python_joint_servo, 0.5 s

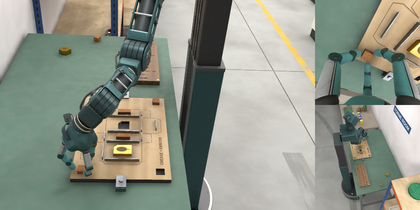R joints -72 38 58 -38 -84 -107, 307 475 37, -1 0 -100, -100 2 1, 39, tips 0 -27 152, 24 14 153, -24 14 152. Torso joints 769. Base. Camera 170 1274 853, -7 -80 -59, -100 5 6
arm.servo_j([-1.250, 0.663, 1.014, -0.656, -1.464, -1.874])
arm.gripper.move(0.039)
arm.move_thumb(0.000, -0.027, 0.152)
arm.move_index(0.024, 0.014, 0.153)
arm.move_middle(-0.024, 0.014, 0.152)
torso.move(0.769)
base.move(0.000, 0.000, 0.000)

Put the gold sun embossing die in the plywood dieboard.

arm.servo_j([-1.235, 0.628, 1.220, -0.664, -1.598, -1.973])
arm.gripper.move(0.059)
arm.move_thumb(0.000, -0.037, 0.153)
arm.move_index(0.033, 0.018, 0.153)
arm.move_middle(-0.032, 0.019, 0.153)
